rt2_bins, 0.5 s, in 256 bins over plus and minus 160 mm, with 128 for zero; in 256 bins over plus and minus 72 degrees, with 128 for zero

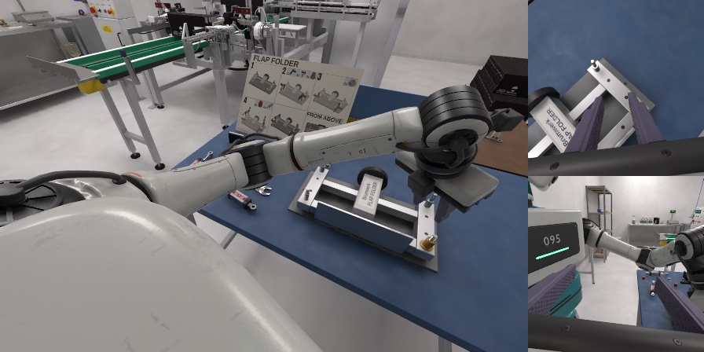R 349 -67 316, -40 91 -11, 91 39 -14, 128. L 580 40 129, 46 -17 -87, -34 -94 0, 39. Base. Camera 127 61 483, 50 54 -67, 73 -68 0

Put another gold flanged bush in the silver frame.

0 128 128 128 128 128 128 0 155 216 137 129 130 147 176 128 128 128
